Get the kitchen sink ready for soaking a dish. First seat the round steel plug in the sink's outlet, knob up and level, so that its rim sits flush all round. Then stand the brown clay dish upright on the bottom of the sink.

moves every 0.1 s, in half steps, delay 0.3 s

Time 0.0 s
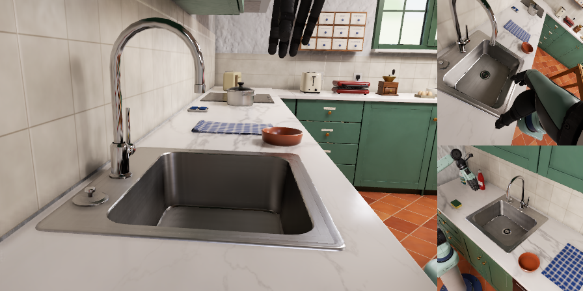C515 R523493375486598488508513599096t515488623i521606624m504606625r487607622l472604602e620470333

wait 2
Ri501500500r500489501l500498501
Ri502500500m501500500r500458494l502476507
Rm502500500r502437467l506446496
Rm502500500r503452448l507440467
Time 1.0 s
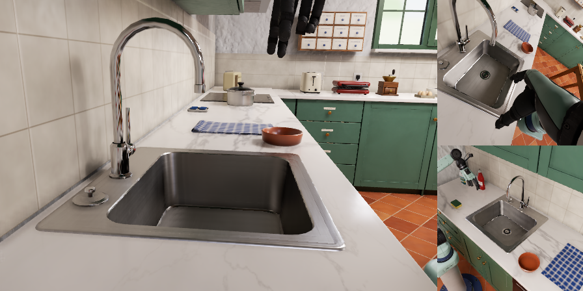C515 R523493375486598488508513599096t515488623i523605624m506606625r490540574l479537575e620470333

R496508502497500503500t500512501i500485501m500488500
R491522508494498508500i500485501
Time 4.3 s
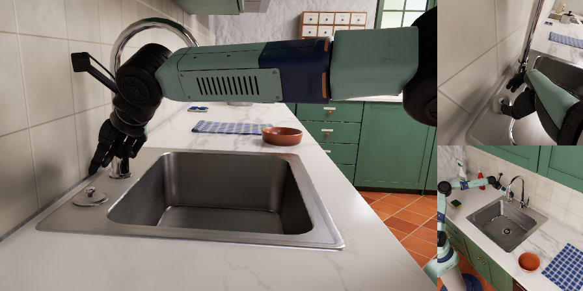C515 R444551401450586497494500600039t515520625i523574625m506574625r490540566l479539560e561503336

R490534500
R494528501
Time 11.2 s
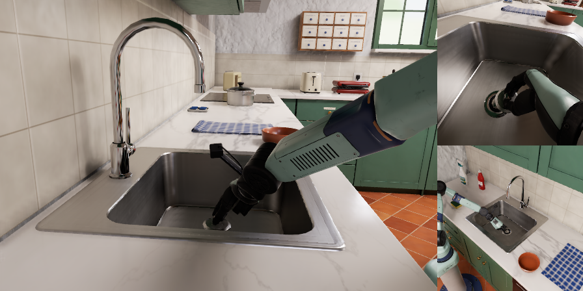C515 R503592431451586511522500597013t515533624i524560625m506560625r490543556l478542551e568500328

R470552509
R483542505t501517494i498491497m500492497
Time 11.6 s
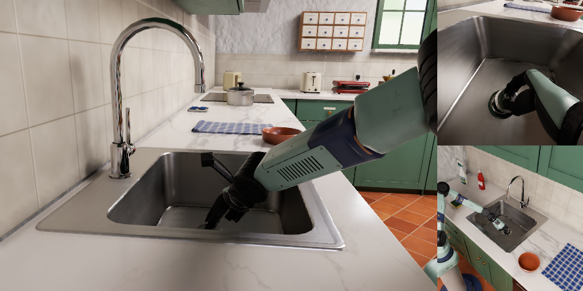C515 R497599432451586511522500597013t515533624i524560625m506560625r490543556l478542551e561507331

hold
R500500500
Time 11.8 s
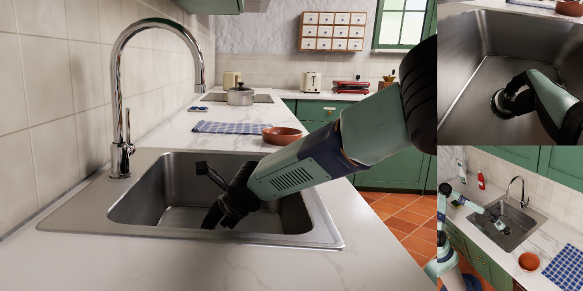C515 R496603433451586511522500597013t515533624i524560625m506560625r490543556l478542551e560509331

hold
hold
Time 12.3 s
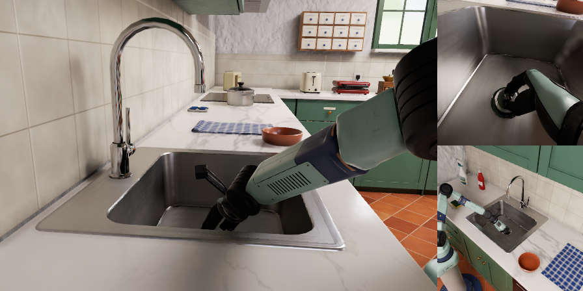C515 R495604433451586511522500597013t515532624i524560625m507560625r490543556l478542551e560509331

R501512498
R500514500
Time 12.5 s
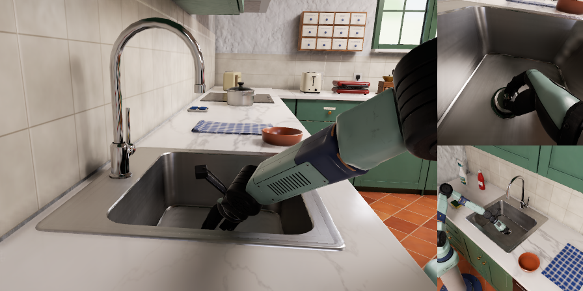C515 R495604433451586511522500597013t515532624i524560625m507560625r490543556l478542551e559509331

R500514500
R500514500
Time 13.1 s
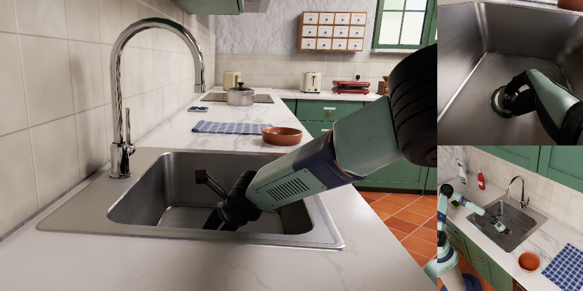C515 R495606433451586512522500598013t516533624i524560625m506560624r490543556l478542551e559511331

hold
hold
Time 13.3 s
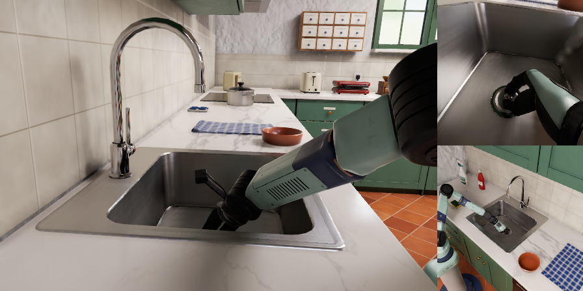C515 R495606433451586511522500598012t515533624i523560625m506560625r490543556l478542551e559510331

Rt501517494i499492497m500493497
R501500498t500507498i500496499m500497499
Rt500499500i500501500m500501500
Rt500497500i499503500m500503500
Rt500496500i499504500m500505500
Rt500492500i500508500m500509501r500500503l500499503
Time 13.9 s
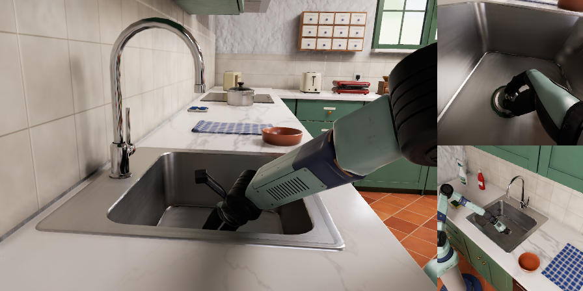C515 R496606433451586511522500597014t515532624i524561625m506561625r490543556l478542551e559510331

Rt500494500m500509501r500499504
Ri500504500m500508501r500497504l501498506
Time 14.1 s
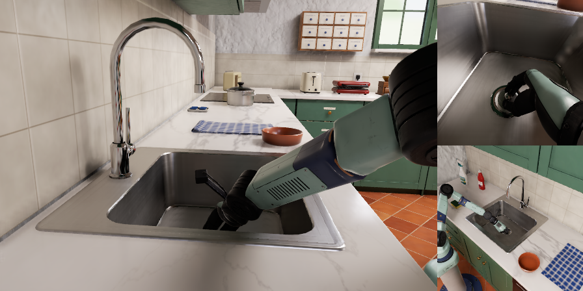C515 R496606432451586511522500597019t515530624i523564625m506563624r490543556l478542551e559510331

Rm501506501r500498505
R500490500r500499505l500500503
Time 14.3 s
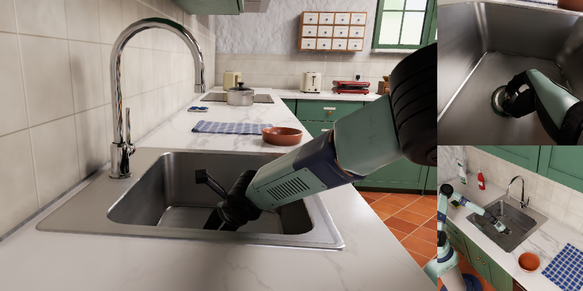C515 R496606432451586511522500597029t515525624i524569625m506568625r490542559l478541553e559510331

R500476500r500501503l500500502
R510456498m500499500r500500502l500500502
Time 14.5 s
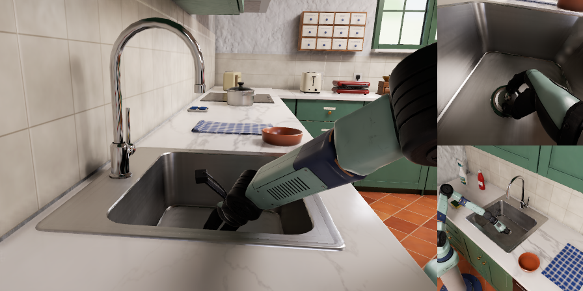C515 R496606432451586511522500597032t515524624i523570625m506571625r490540562l479540557e559510331

R519444495498500499500m500497500r500500502
R527446496
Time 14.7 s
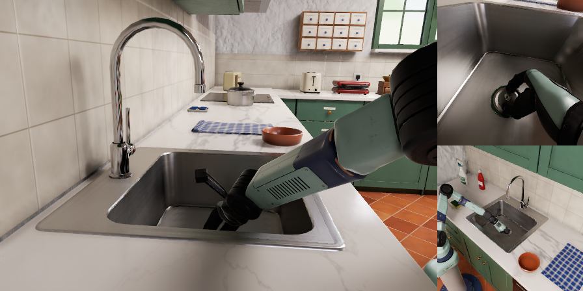C515 R496605432451586511522500597033t515524624i523570625m507573626r490540564l478540557e559510331

R527458496l500499501
R518476497
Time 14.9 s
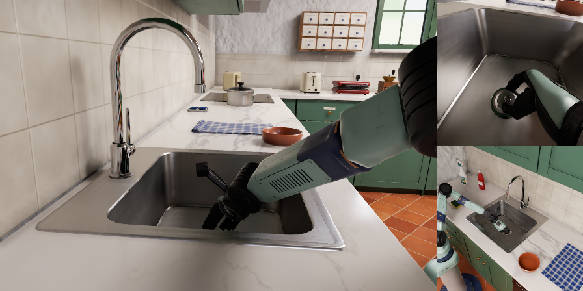C515 R497601432451586511522500597033t515524624i523570625m507573626r490540565l479540559e561508330

hold
R503498500
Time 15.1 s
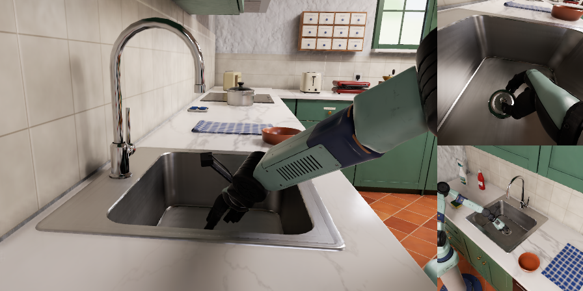C515 R500595432451587511522500597032t515524624i523570625m507571626r490540566l478539559e565502330

hold
hold
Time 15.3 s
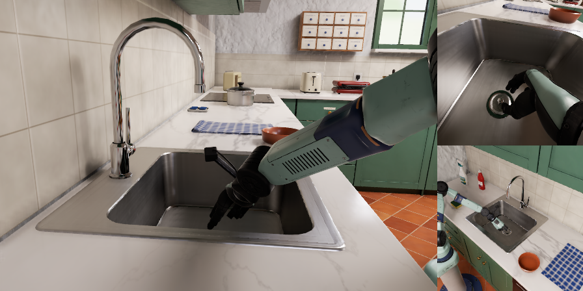C515 R501594431451587511522500597032t515524624i523570625m507571626r490540566l478539560e566501330

hold
Rt500498501i500503501m500501500
Rt500488502i500514502m499508501r500499509l501499503
Rt500476502i499524502m499521502r498507535l502498519
Rt500470498i498525499m498527500r496537552l498518542
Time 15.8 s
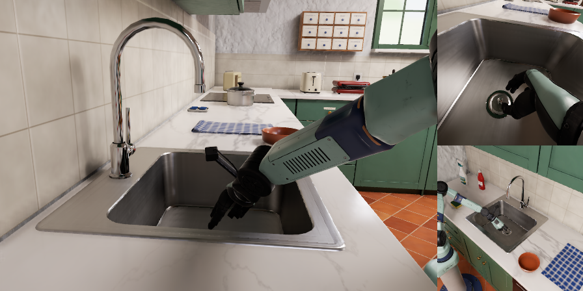C515 R501594431451587511522500597032t515524624i523570625m507571626r490540566l478539560e567501329

Rt500477497i498520497m498523499r496562541l493554541
Rm498515498r498549518l490562520
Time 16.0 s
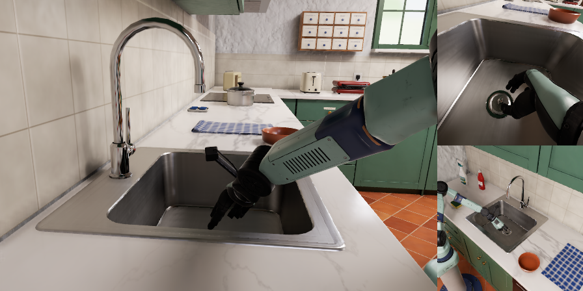C515 R501594431451587511522500597040t515520625i523576626m507573626r490539569l479538561e567501329

Rm499508499r502530501l496540500
Rr501513498l500515495
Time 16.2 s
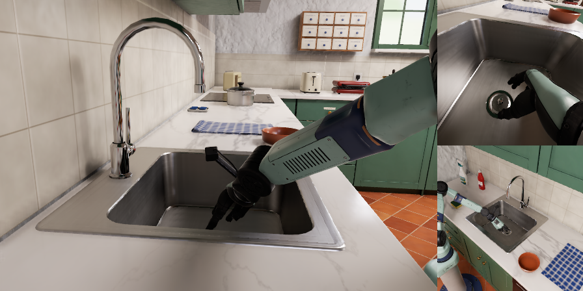C515 R501594431451587511522500597086t515496625i522597626m505595627r486561615l478546596e567501329

Ri500501500l501507496
Rr500503499l500505497
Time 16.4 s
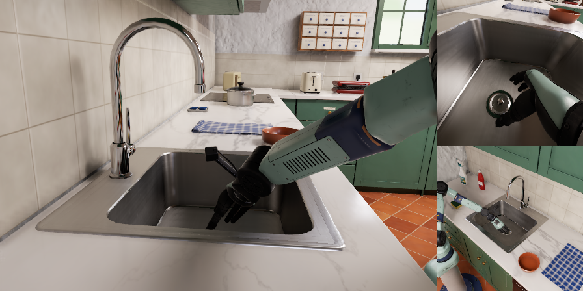C515 R501594431451587511522500597096t515489623i521604625m504603626r486594623l472586609e567501329

hold
hold
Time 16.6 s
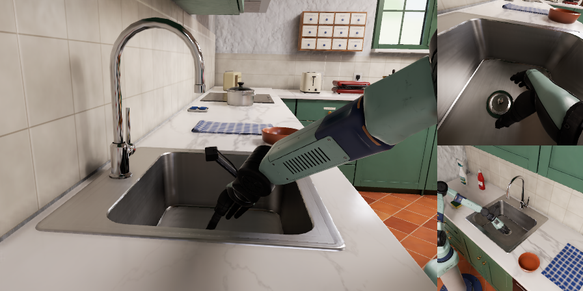C515 R501594431451587511522500597096t515488623i521605624m504606626r487604622l472599605e567501329

Re504486511
Re503478518
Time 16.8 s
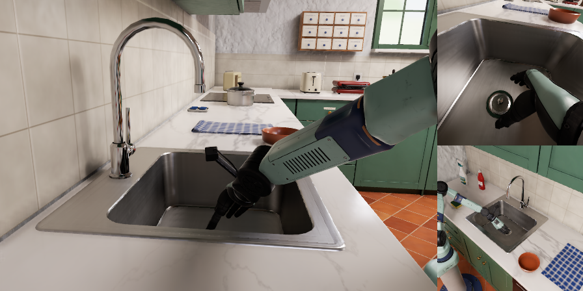C515 R501594431451587511522500597096t515488623i521606624m504606626r487607621l472601604e567501329

Re505474522
R500496500t500512501i500494501m500493499r500492500l500493503
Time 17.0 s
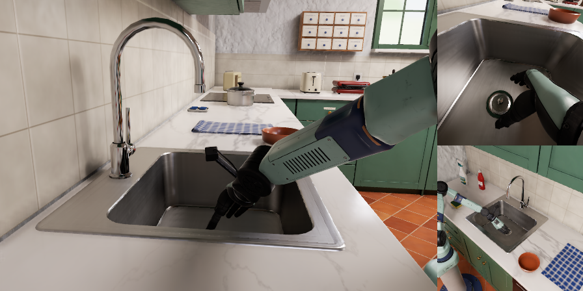C515 R501594431451587511522500597096t515488623i521606624m504606626r487607621l472601604e567501329

R508480506500502503500t500517502i500488501m500488500r500487500l500489505e513474516
R517462514501504506500t500515501i500489500m500488500r500488500l500488504e523466513
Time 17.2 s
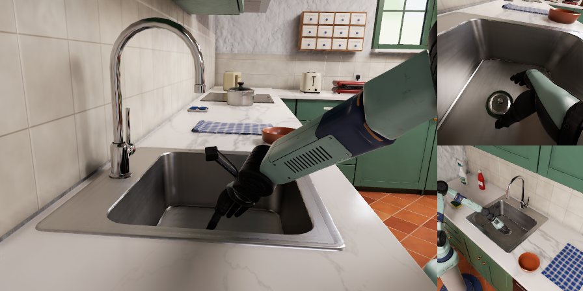C515 R501594431451587511522500597096t515488623i521606624m504606626r487607621l472602604e567498332

R531436528500506510500t500513500i500492499m500488500r500488500l500487501e536452516
R544418541499508514500t500511500i500491499m500488500r500487500l500490500e548442521
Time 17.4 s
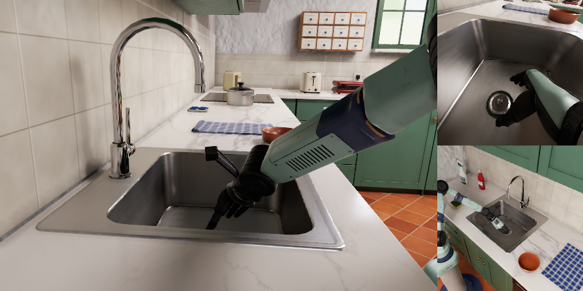C515 R501593431451587511522500597091t515495624i521600626m504602625r487602621l473596607e567497333

R558408552499508520500t500512500i500488500m500488500r500488500l500493499e559432529
R566408559498508522500t500511500i500488500m500488500r500488500
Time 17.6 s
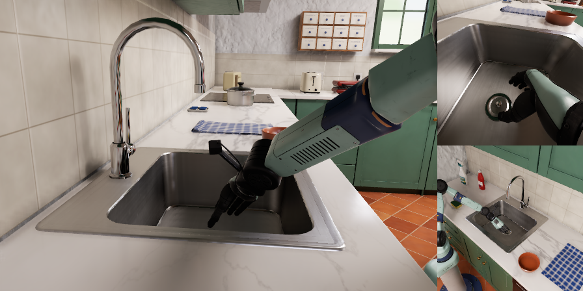C515 R503587434449585512524501597070t515506625i521591625m504592625r487591621l473584610e571492334

R573412562498508522500t500509500i500488500m500488500r500489500l500496500
R578416566497508523500t500500499i500498500m500499500r500495500l500499500
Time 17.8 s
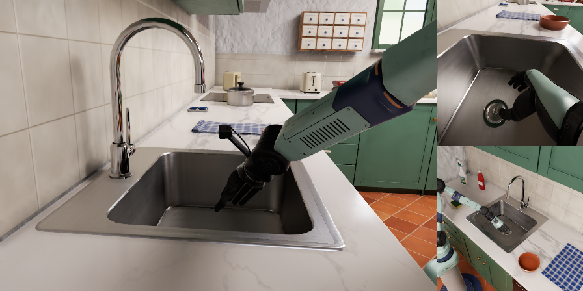C515 R507581437446583513526502596059t515512625i521586625m504585625r487584621l473579609e573489335

R583422570497506523500t501509498i500494499m500497499r500496500l500496500
R585428574495502522500t500502500i500498500m500498500
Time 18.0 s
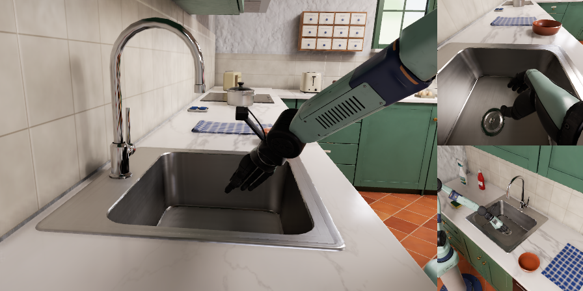C515 R514570444439578514529505596041t515520625i521576625m504576625r487575622l473577609e583479341

R586434575494500521500t501511498i500493499m500495499
R588440579492500519500t499498501i500498500m500497500
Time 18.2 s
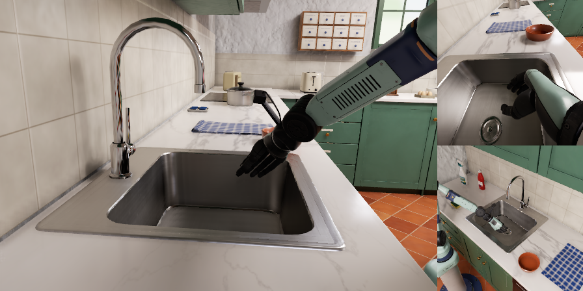C515 R520565448435575514530508595040t515520624i521576625m504576625r487573622l473576609e586475344

R590448583489500517500t500506499i500496500
R589458587489500514500t499497501i500501501m500501501
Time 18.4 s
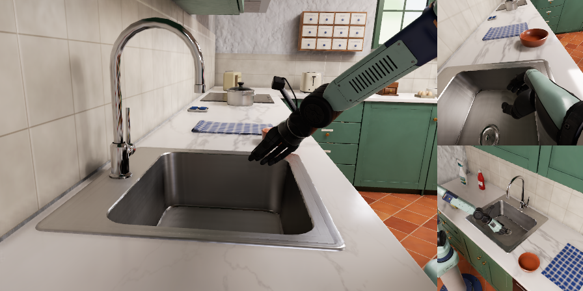C515 R529556457429569513529512595031t516526624i521571625m504572625r487571621l473573609e601465356

R583466591490502510500t500496501m500500501e625482609
R578474594489504507500m500499500e609496601
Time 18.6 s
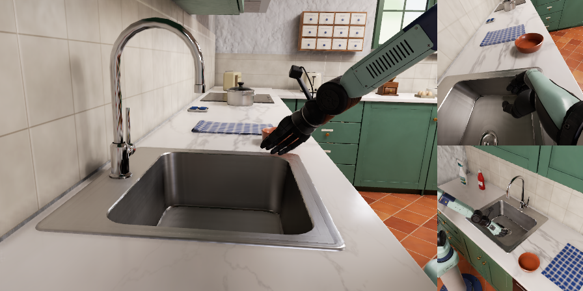C515 R537551464425566511528517594028t515527624i521570625m504571625r487571621l473573609e613460367

R575480602489510501500e586504590
R568488607488514498500t500499500e560510585
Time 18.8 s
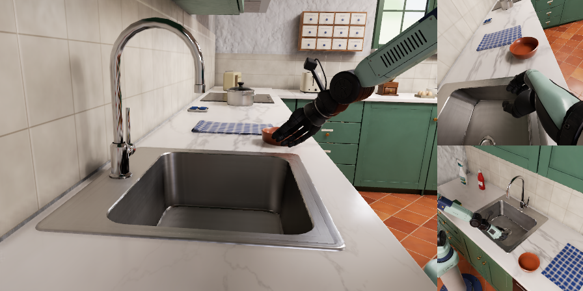C515 R544548470423564509528521594029t515527624i521570625m504572625r487571621l473573609e620458372

R563494613488518496500e532512578
R561498616488522493500e514514575
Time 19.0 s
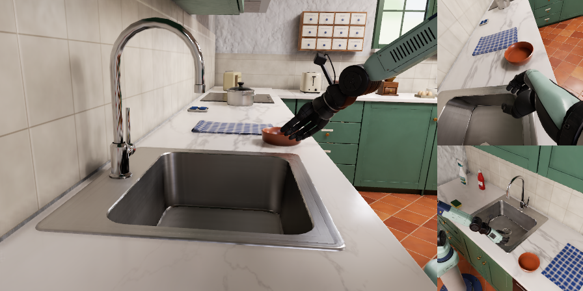C515 R552545481422562507529525592032t515523625i521571626m504571625r487571621l473573609e635458386

R554502618488528493500e498514576
R550504620489532491500e490518576
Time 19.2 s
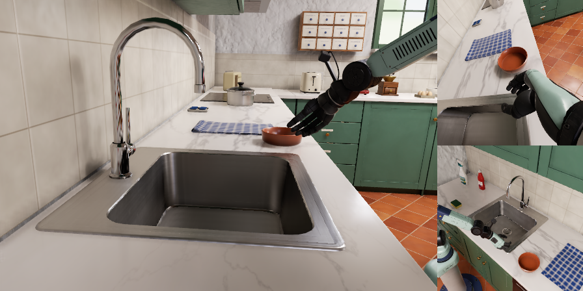C515 R558545491423564509534529590032t515523624i521571626m504570625r487571621l473573609e639459393

R544506621489536491500e480520579
R541506621490538490500e475524582
